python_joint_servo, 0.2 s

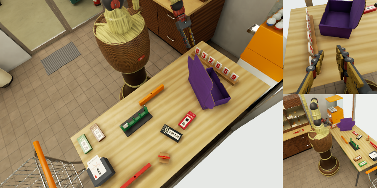R joints -68 11 69 86 -84 47 -18, 376 328 981, 71 -19 -68, -26 -97 1, 34. Torso joints 421. Base. Camera 857 -401 1870, -43 21 -88, 65 74 -14
arm.servo_j([-1.195, 0.198, 1.211, 1.506, -1.473, 0.818, -0.313])
arm.gripper.move(0.034)
torso.move(0.421)
base.move(0.000, 0.000, 0.000)

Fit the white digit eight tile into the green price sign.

arm.servo_j([-1.212, 0.259, 1.213, 1.426, -1.569, 0.777, -0.330])
